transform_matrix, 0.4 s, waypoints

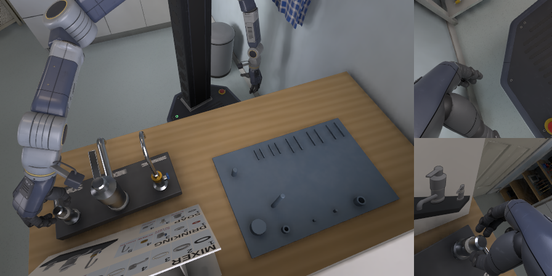R 448 -748 919, 0 0 -100, 31 -95 0, 31, tips 15 24 124, 24 69 126, 7 70 125, -10 41 65, -22 40 59. L 82 239 436, -49 0 -87, -87 0 49, 96, tips 15 12 123, 21 -106 124, 4 -106 125, -13 -107 122, -28 -104 102. Base. Camera 770 -523 1505, -41 28 -86, 57 82 0
right matrix: 0.951 0.309 -0.001 0.448 0.309 -0.951 0.000 -0.748 -0.001 -0.001 -1.000 0.919; gripper: 0.031; thumb: 0.015 0.024 0.124; index: 0.024 0.069 0.126; middle: 0.007 0.070 0.125; ring: -0.010 0.041 0.065; little: -0.022 0.040 0.059
left matrix: -0.001 -0.873 -0.488 0.082 -1.000 0.000 0.002 0.239 -0.002 0.488 -0.873 0.436; gripper: 0.096; thumb: 0.015 0.012 0.123; index: 0.021 -0.106 0.124; middle: 0.004 -0.106 0.125; ring: -0.013 -0.107 0.122; little: -0.028 -0.104 0.102
base: 0.000 0.000 0.000

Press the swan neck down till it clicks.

right matrix: 0.884 0.467 0.000 0.455 0.467 -0.884 -0.001 -0.737 -0.001 0.001 -1.000 0.987; thumb: 0.015 0.023 0.124; ring: -0.010 0.040 0.066; little: -0.021 0.039 0.059
left matrix: -0.001 -0.873 -0.488 0.082 -1.000 0.000 0.001 0.239 -0.001 0.488 -0.873 0.436
